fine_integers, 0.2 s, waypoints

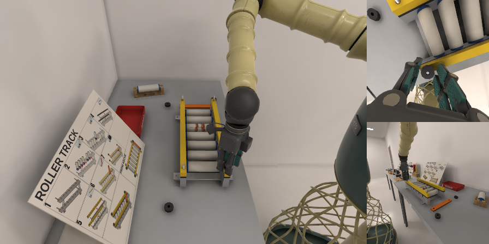R 491 79 108, 0 1 -100, -30 -95 -1, 37. Base. Camera 466 578 665, 26 -73 -63, -93 -36 2
49104,7896,10808,-31006,4718,12,3733,0,0,0

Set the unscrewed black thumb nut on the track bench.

49122,7870,10891,-30714,6334,11,3734,8,-1,4
